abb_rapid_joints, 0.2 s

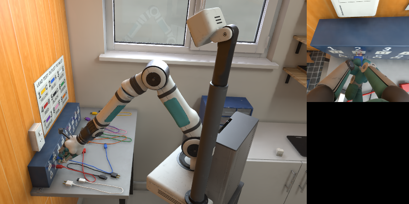R joints -26 27 117 127 16 9, 611 334 100, 53 50 -68, -7 -77 -63, 18, tips 0 24 109, -22 9 81, 12 14 145, 4 -8 129, -17 -4 145. Torso joints 672. Base. Camera -285 825 944, 51 -71 -48, -80 -60 5
MoveAbsJ [-26.3,27.2,116.7,127.2,15.8,9.3], vmax, fine, tool0;
g_MoveTo 17.6;
Set_thumb [0.0,23.6,108.9];
Set_index [-22.3,8.9,81.4];
Set_middle [11.7,13.6,145.2];
Set_ring [4.1,-7.7,128.6];
Set_little [-17.1,-4.4,145.0];
Set_torso [672.1];
Set_base [0.0,0.0,0.0];

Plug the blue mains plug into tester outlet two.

MoveAbsJ [-25.7,28.3,119.2,143.8,24.3,-7.9], vmax, fine, tool0;
g_MoveTo 15.5;
Set_thumb [0.0,28.2,100.4];
Set_index [-19.5,6.9,93.6];
Set_middle [-4.1,-2.1,132.2];
Set_ring [9.0,-11.8,121.9];
Set_little [3.2,3.5,131.9];
